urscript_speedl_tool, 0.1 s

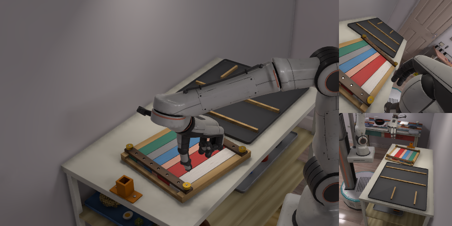R 42 964 1202, 1 100 3, 64 -3 77, 60, tips 21 26 176, 34 107 178, 9 107 178, -14 57 94, -31 55 85. Base. Camera 1132, -2 55 83, 100 4 0

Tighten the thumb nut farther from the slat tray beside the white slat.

speedl(in_tool([-0.083, 0.044, -0.086, 0.00, 0.00, 0.00]), a=5)
rq_move(142)
set_thumb([0.000, 0.000, 0.000])
set_index([0.000, 0.000, 0.000])
set_middle([0.000, 0.000, 0.000])
set_ring([0.000, 0.000, 0.000])
set_little([0.000, 0.000, 0.000])
set_base([0.000, 0.000, 0.00])
